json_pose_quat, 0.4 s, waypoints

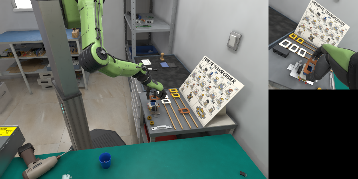R 290 -402 940, 3 4 -100, 84 -54 0, 60, tips 15 8 125, 24 82 126, 6 82 125, -10 38 62. Base. Camera -277 -995 1519, 48 69 -54, 82 -58 -1
{"arm": {"position": [0.290, -0.402, 0.940], "rotation": [0.012, -0.876, -0.481, -0.025], "gripper": 0.060, "thumb": [0.015, 0.008, 0.125], "index": [0.024, 0.082, 0.126], "middle": [0.006, 0.082, 0.125], "ring": [-0.010, 0.038, 0.062]}, "base": [0.000, 0.000, 0.000]}

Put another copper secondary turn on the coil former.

{"arm": {"position": [0.290, -0.400, 0.927], "rotation": [0.005, -0.859, -0.511, -0.029], "gripper": 0.045, "thumb": [0.015, 0.020, 0.124], "index": [0.024, 0.077, 0.125], "middle": [0.006, 0.076, 0.124]}}
